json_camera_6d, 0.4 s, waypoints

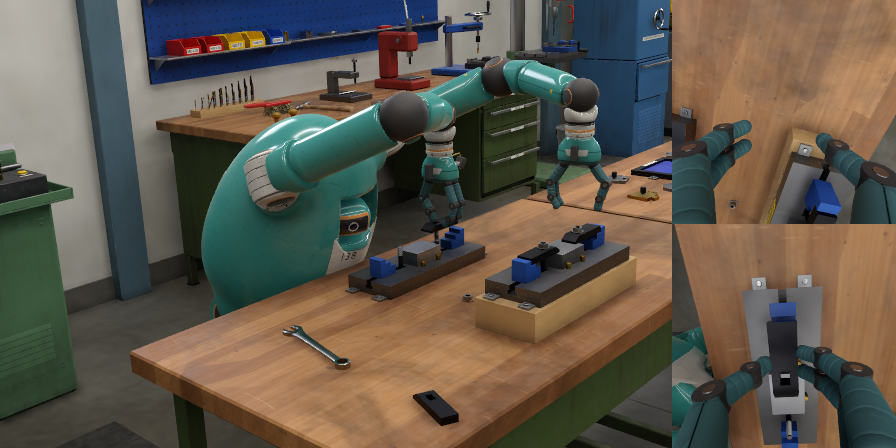R 236 -12 1967, 5 96 28, 71 16 -69, 25, tips 0 -21 145, 12 21 147, -12 21 146. L 526 -46 1897, 5 96 28, 85 11 -51, 70, tips 0 44 145, 12 -43 147, -12 -44 146. Base. Camera 665, -5 -96 -28
{"right": {"position": [0.236, -0.012, 1.967], "rotation": [0.703, -0.237, 0.670, 0.709, 0.165, -0.686], "gripper": 0.025, "thumb": [0.000, -0.021, 0.145], "index": [0.012, 0.021, 0.147], "middle": [-0.012, 0.021, 0.146]}, "left": {"position": [0.526, -0.046, 1.897], "rotation": [0.520, -0.270, 0.810, 0.852, 0.106, -0.512], "gripper": 0.070, "thumb": [0.000, 0.044, 0.145], "index": [0.012, -0.043, 0.147], "middle": [-0.012, -0.044, 0.146]}, "base": [0.000, 0.000, 0.000]}

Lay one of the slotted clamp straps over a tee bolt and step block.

{"right": {"position": [0.236, 0.005, 1.972], "rotation": [0.698, -0.247, 0.672, 0.713, 0.162, -0.682], "gripper": 0.010, "thumb": [0.000, -0.005, 0.139], "index": [0.012, 0.007, 0.142], "middle": [-0.012, 0.010, 0.142]}, "left": {"position": [0.526, -0.046, 1.897], "rotation": [0.520, -0.270, 0.810, 0.852, 0.106, -0.512], "gripper": 0.070, "thumb": [0.000, 0.044, 0.145], "index": [0.012, -0.044, 0.147], "middle": [-0.012, -0.043, 0.146]}, "base": [0.000, 0.000, 0.000]}
